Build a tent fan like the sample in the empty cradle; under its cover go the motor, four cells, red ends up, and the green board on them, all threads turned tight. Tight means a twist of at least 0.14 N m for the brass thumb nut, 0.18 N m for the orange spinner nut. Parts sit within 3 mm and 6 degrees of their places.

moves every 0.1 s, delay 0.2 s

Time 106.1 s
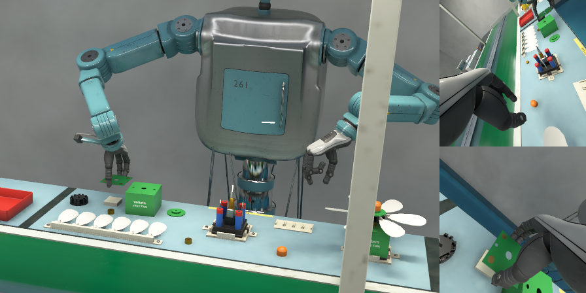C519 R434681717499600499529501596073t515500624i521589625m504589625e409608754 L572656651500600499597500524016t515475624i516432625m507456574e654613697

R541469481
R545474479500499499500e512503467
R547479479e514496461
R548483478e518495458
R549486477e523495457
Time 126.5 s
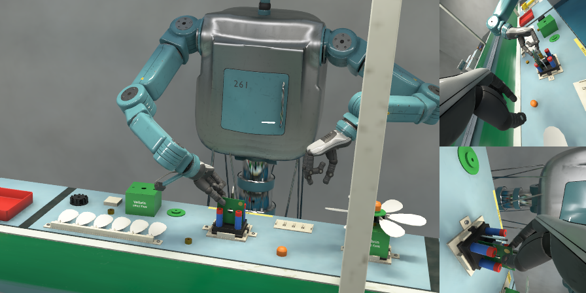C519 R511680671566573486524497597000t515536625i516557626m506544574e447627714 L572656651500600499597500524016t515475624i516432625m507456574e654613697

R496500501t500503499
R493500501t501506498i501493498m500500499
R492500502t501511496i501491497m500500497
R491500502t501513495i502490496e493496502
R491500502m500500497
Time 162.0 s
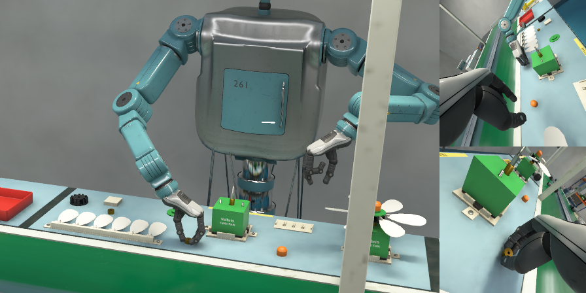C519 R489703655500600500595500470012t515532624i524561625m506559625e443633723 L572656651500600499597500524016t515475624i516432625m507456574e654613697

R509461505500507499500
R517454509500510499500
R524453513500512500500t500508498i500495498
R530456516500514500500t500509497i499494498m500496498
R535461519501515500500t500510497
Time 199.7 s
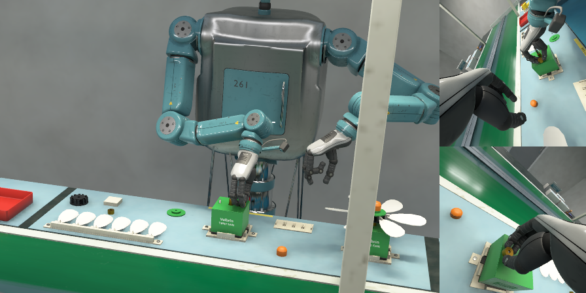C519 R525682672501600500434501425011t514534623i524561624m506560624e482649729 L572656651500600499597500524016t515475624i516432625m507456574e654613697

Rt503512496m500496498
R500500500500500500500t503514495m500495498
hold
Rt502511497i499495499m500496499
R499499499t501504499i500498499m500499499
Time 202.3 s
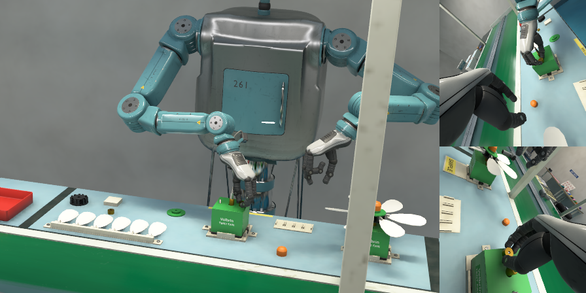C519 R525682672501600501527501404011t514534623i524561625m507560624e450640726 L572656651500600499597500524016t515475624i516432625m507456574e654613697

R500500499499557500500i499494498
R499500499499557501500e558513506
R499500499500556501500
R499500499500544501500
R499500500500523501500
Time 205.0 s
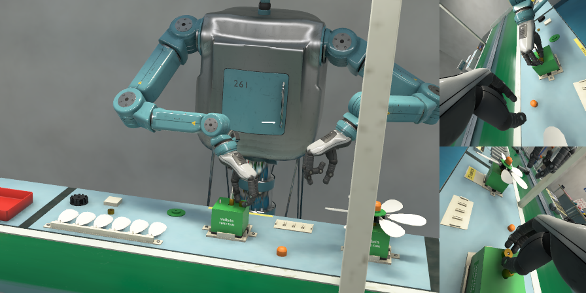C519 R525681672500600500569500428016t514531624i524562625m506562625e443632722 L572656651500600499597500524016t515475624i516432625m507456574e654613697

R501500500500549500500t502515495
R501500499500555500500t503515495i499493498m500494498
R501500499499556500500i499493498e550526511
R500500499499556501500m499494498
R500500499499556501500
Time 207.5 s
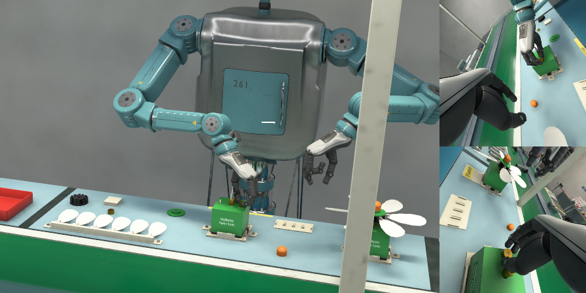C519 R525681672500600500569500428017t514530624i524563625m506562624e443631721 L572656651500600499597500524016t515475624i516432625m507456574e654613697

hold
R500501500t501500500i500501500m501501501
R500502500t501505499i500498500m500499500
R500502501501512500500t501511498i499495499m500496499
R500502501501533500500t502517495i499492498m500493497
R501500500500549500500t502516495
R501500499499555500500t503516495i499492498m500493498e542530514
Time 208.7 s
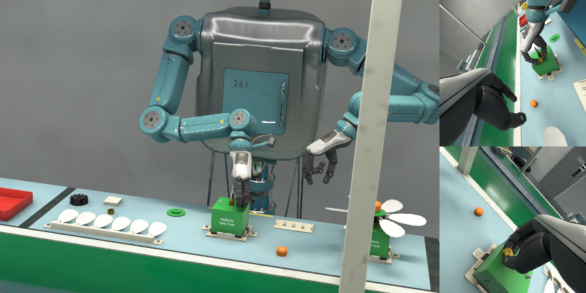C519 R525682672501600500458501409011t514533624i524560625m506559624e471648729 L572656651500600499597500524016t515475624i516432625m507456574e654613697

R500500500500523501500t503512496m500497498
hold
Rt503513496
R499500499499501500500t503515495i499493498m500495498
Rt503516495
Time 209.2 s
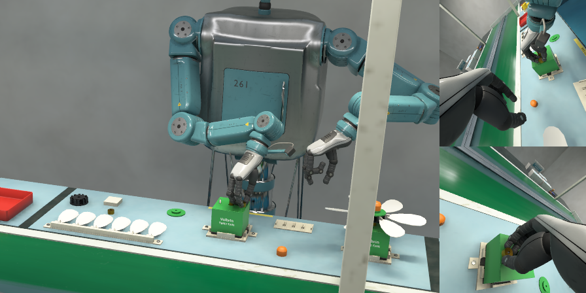C519 R525682672501600500426501432011t514533624i524561625m506560624e484648729 L572656651500600499597500524016t515475624i516432625m507456574e654613697

hold
Rt503512496i499494498m500496498
R499499499t501504499i499498499m500499499
R499498499500496500500t500499500i500501500m500501500
R500498499500477500500t500499500e475499495
R500499499500457500500t500499500i500502500m500502500
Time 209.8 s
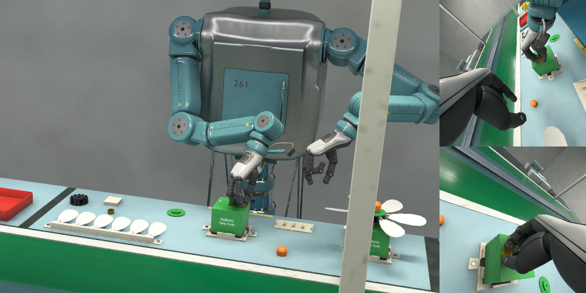C519 R525682672501600500426500433013t514533624i524561625m506560624e483649729 L572656651500600499597500524016t515475624i516432625m507456574e654613697

R499500500500447500500m500502500
R500500500500444500500e442485493
R501500500500444500500
R500500500501444500500t500501499
R500500501501444499500e456468485
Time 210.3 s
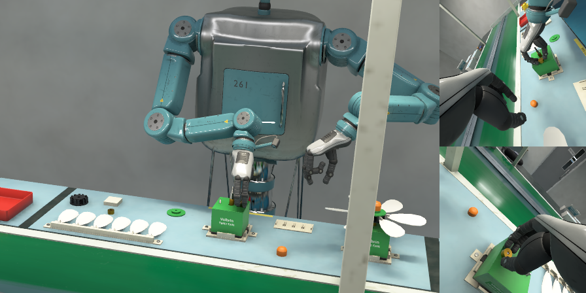C519 R525681672500600500497500400017t515530624i524563625m506562624e457643727 L572656651500600499597500524016t515475624i516432625m507456574e654613697

R500499500500448499500
R500499500500467499500
R500499499500487499500
R501500500501497499500
R500500500
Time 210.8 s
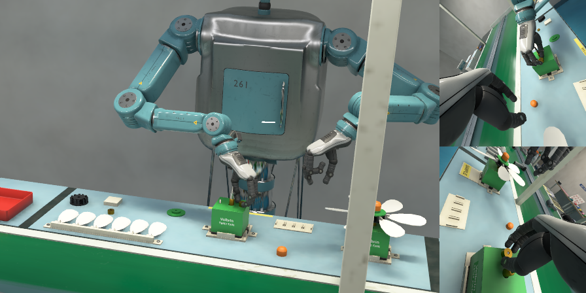C519 R525681672500600500569500428017t515530623i524563625m506562624e443631721 L572656651500600499597500524016t515475624i516432625m507456574e654613697

hold
Rt500501500
Rt501498501i500499500m500501501
R500501500t501503500m500500501
R500502500500513500500t501510498i499496499m500497499
R500502500500534501500t502517495i499493498m500493497
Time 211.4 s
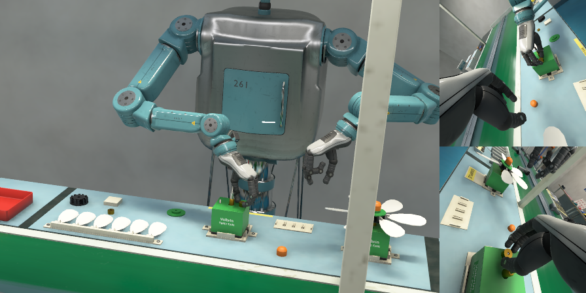C519 R525681672500600500570500428018t515530624i524562625m506563625e442631721 L572656651500600499597500524016t515475624i516432625m507456574e654613697

R501500500500549501500t502516495i499493498m500493497
R501500499499555500500i499493498e542530514
R501500499499556500500i499493498
R500499499499557500500t503515495
R500499499499557501500e558514506
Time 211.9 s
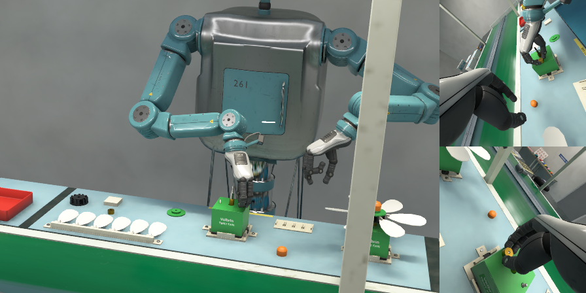C519 R525682672501600501497501400012t514533623i524560624m506560624e459645727 L572656651500600499597500524016t515475624i516432625m507456574e654613697

R500500499499556501500
R500500499499544501500
R499500500500523501500
Re510501503
hold
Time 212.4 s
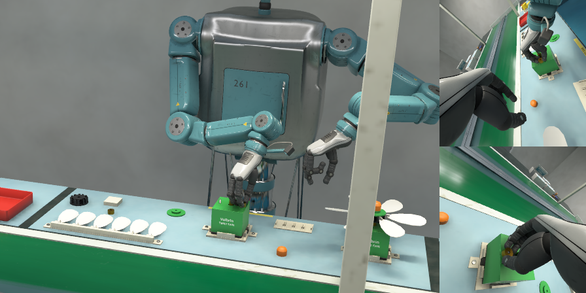C519 R525682672500600500427501432012t514533623i524560625m507560624e483648729 L572656651500600499597500524016t515475624i516432625m507456574e654613697

hold
R499499499t503511497i499495499m500496499
R499498499499496500500t501504499i500498500m500499500
R500498499499478500500t500499500i500501500m500501500e474499495
R500499499500458500500
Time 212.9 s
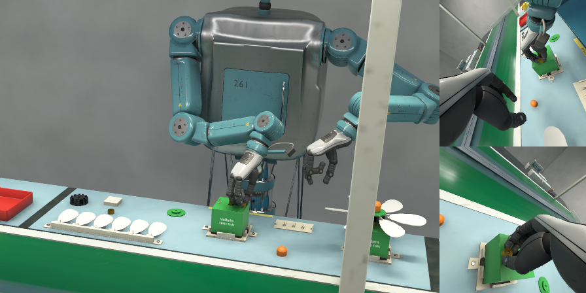C519 R525682672500600500427500431012t514533624i524561625m507560624e484649729 L572656651500600499597500524016t515475624i516432625m507456574e654613697

R499500499501447500500t500499500i500501500m500502500e442492493
R500500500501444500500i500501500m500501500
R500500500500443500500
R500500501500443499500e448474489
R500499501500444499500t499502499
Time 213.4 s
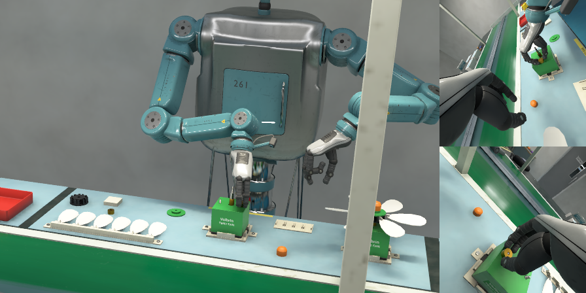C519 R525682672499600500507500400017t515530624i524562625m507562624e458644727 L572656651500600499597500524016t515475624i516432625m507456574e654613697

R500499500500448499500i500501500
R500499499500467499500t500501500m500501500
R500498499500487499500t500499500
Rt500501500
Rt500501500
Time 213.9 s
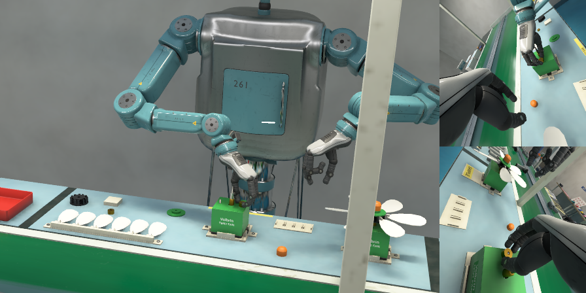C519 R525681672500600500569500428017t514530624i524563625m507563624e443632722 L572656651500600499597500524016t515475624i516432625m507456574e654613697

hold
R500501500t501499500m500500501
R500502500t501504500i499499500
R500502500501512500500t502510498i499496499m500497499
R500502500501533500500t502517495i499493498m499494497
R501500500500549500500t502516495i499493498m499494497e531529515
R501500499499555500500t502515495i499493498m499494498
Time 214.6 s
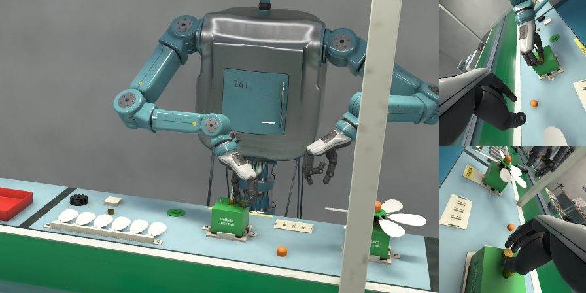C519 R525682672500600501560501420014t515532624i523561625m507562624e446636724 L572656651500600499597500524016t515475624i516432625m507456574e654613697

R500499498499556500500
R500499499499557500500t504515495e556520508
R499500499500557501500i499493498
R499500499500557501500m500495498e559506502
R499500500500544501500
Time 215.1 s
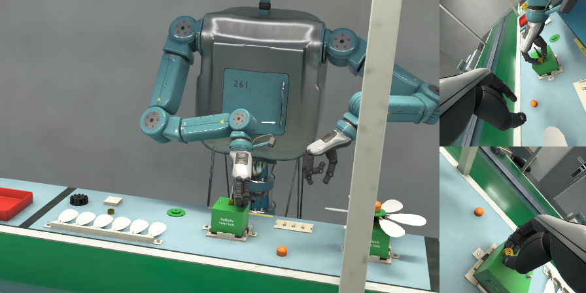C519 R525682672501600500468501405010t514534623i524560624m505560624e471648729 L572656651500600499597500524016t515475624i516432625m507456574e654613697

R499500500499523501500e526501504
hold
hold
hold
R499499499t503512496i498494498m500497499
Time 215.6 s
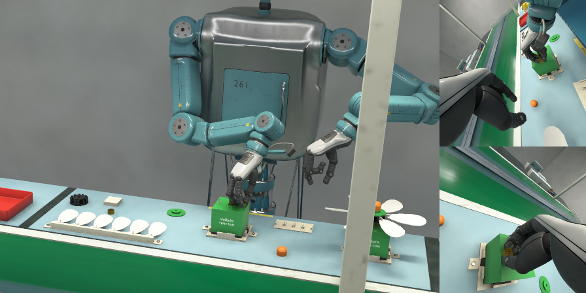C519 R525682672501600500425500433010t514534623i524560625m505559623e484649729 L572656651500600499597500524016t515475624i516432625m507456574e654613697

R499498499500495500500t501504499i499498500m500499500
R499499499500477500500t500499500i500501500m500501500e473498494
R500499499500457500500t500499500i500501500m500501500
R500499499500446500500t500499500i500502500m500502500
R500499500500443500500e441485493
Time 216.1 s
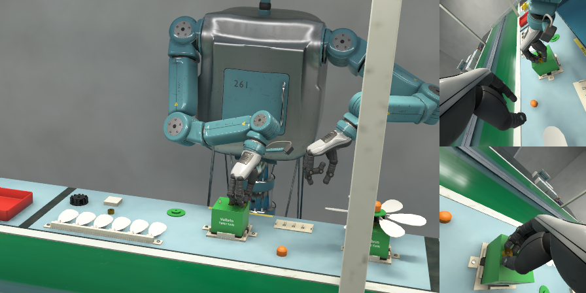C519 R525682672500600500448500414015t515531624i524561625m505560624e475648728 L572656651500600499597500524016t515475624i516432625m507456574e654613697

R500500501501443500500
R501500501501443500500
R501500501500443499500t499502499e455468485
R500499501500447499500
R499498500500466499500
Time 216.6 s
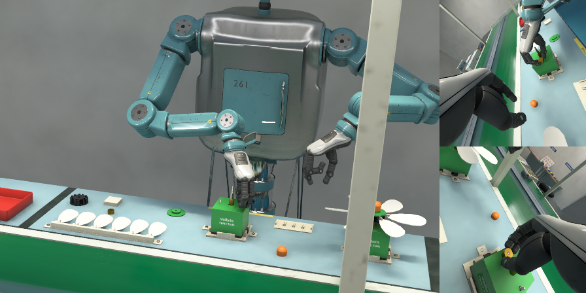C519 R526682672499600500545501411016t515530624i524562625m505561624e448638724 L572656651500600499597500524016t515475624i516432625m507456574e654613697

R500498500500486499500
hold
hold
hold
R500501500t502499501m501503501
R500502500501504499500t502505499i499497499m501499500
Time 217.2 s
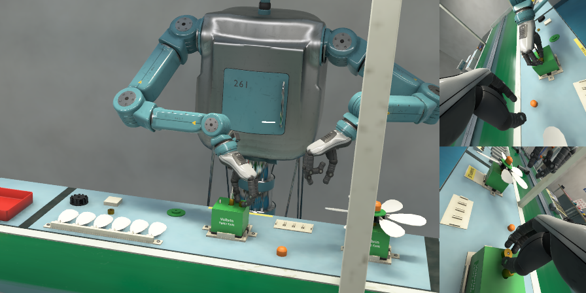C519 R525681672500600500569500428015t514531623i524562625m505561624e443631721 L572656651500600499597500524016t515475624i516432625m507456574e654613697

R500502500501522500500t502512497i499494498m500496499
R500501500500542500500t502517495i499492498m500493498
R501500500499553500500i499493498
R500499499499556500500i499492498m500495498e546529513
R500500499499556500500m500494498
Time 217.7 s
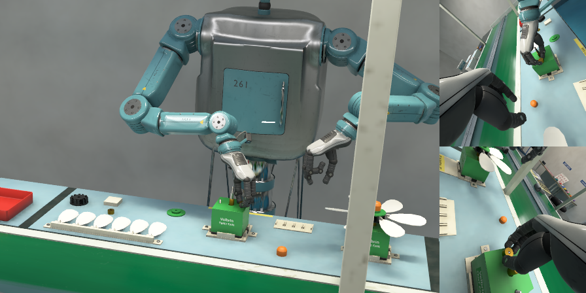C519 R525682672501600501527501404011t514534623i524560625m506560624e452641727 L572656651500600499597500524016t515475624i516432625m507456574e654613697

R500500499499556501500e557516506
R500500499500557501500t503516495
R499500499500553501500
R499500500500534501500
Rt503515495
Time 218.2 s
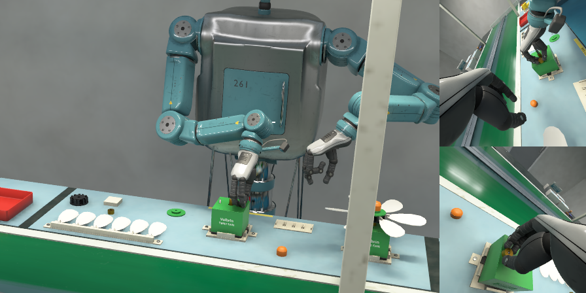C519 R525682672501600500434501425010t514534623i524559625m506559624e480649729 L572656651500600499597500524016t515475624i516432625m507456574e654613697

Rt503514496m499495498
Rt503513496i498494498m499496498
R499500500500500500500t503512496
Rt501506498i499497499m500498499
R499499500t499500500i501500500m501500500
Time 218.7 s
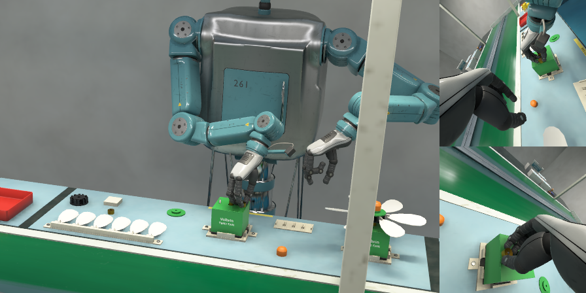C519 R525682672500600500426500433011t515533624i524560625m506559624e484649729 L572656651500600499597500524016t515475624i516432625m507456574e654613697

R499498499500487500500t499499500i501501500m501501500e484499496
R500499499500466500500t500499500i500501500m500502500
R500500499500450500500t500499500i500502500m500503500e446494493
R500500500500445500500i500502500
R500500501500444500500t499500499
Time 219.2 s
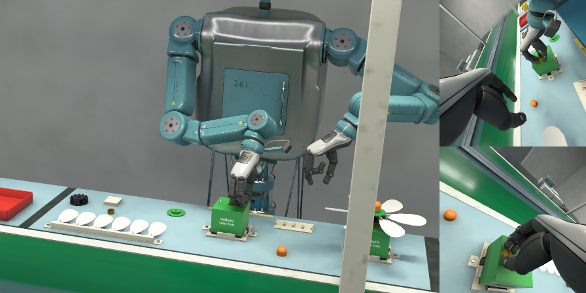C519 R525682672500600500458500409016t515530624i524561625m506561624e471648728 L572656651500600499597500524016t515475624i516432625m507456574e654613697

R501500501501443500500t499501499e446476490
R501499501501443499500
R501499501501444499500i500501500m500501500
R500499500500456499500
R500498499500478498500t501499500
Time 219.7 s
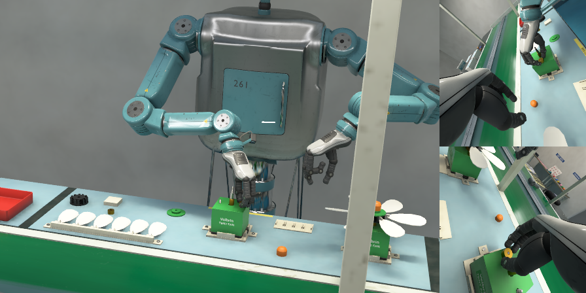C519 R525682672499600501554501416017t514530623i524563625m506562624e446635723 L572656651500600499597500524016t515475624i516432625m507456574e654613697

Rt501499501i499501500m500501501
R500500500500499499500m500502501
hold
hold
R501501500t500503500i500499500m500497500
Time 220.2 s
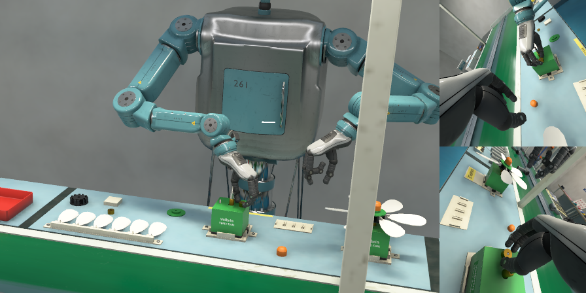C519 R525681672501600500570500428020t515529624i524564625m506565625e443632722 L572656651500600499597500524016t515475624i516432625m507456574e654613697

R501502501500504501500t500504500i500496500m500496500
R501502501501522501500m500496500e511513507
R500501500500543500500t500502499i500501500m500500499
R500500500500553500500t501508498i500500499m500498499
R500500500499556500500t502514495i499496498m500495497e546529512
R501500500499556500500t503517494i499494498m500494497
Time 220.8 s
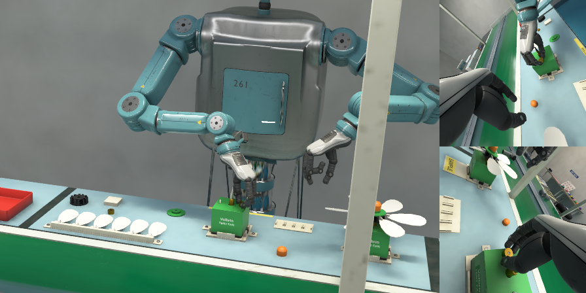C519 R525682672500600501536501407015t514532624i524562625m506561625e452640726 L572656651500600499597500524016t515475624i516432625m507456574e654613697

R501499499499557501500
R500499499500557501500i499494498m499494498e560510504
R500499499499553501500
R500499500499534501500i499493498e538502505
R499500500
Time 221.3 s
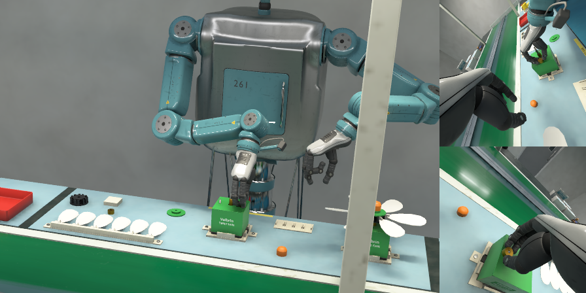C519 R525682672501600500434501425010t513535623i524561624m506559624e480648728 L572656651500600499597500524016t515475624i516432625m507456574e654613697

hold
hold
R500500499500500500500
Rt502508498i499496499m500498499
R499498500t500499500i499500500m500499500
R499498499500487500500i500501500m500501500
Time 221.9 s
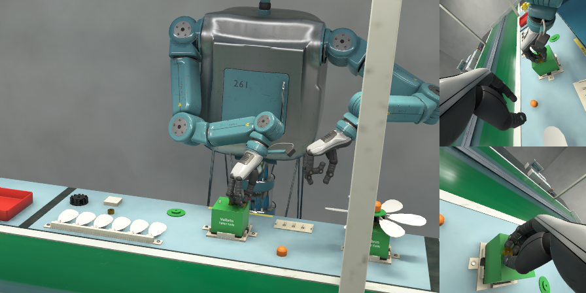C519 R525682672500600500426500433010t513535623i524561624m506559624e484649729 L572656651500600499597500524016t515475624i516432625m507456574e654613697

R500499499500467500500t500499500i500502500m500502500e463498495
R500499499500452500500
R500500500500446500500i501500500
R500500500500444500500t500502499i500499500e443483492
R501500501501444500500
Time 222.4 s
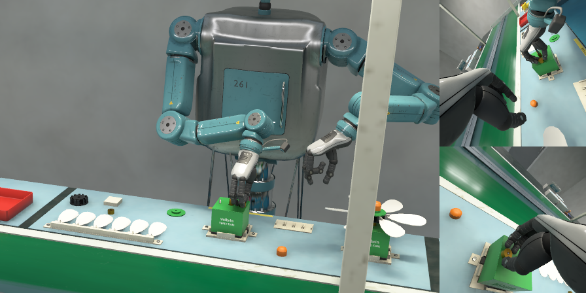C519 R525682672500600500466500406016t513531624i524563625m506561624e466647728 L572656651500600499597500524016t515475624i516432625m507456574e654613697

R500500501501445500500t500502499
R500500501501445499500t500503499
R500499500500457498500e471471484
R500498499500478498500
hold
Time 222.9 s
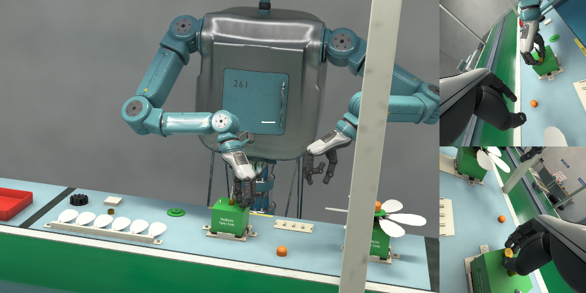C519 R525682672499600500558501419014t513532623i524562625m506561624e444634722 L572656651500600499597500524016t515475624i516432625m507456574e654613697

hold
Rt500503500
Rt502498501i500500501m501500501
R501501500t502500501i500501501m501501501
R501502500500503500500t502505499i499499500m500499500
R500502501500520501500t502513496i499495498m500495498
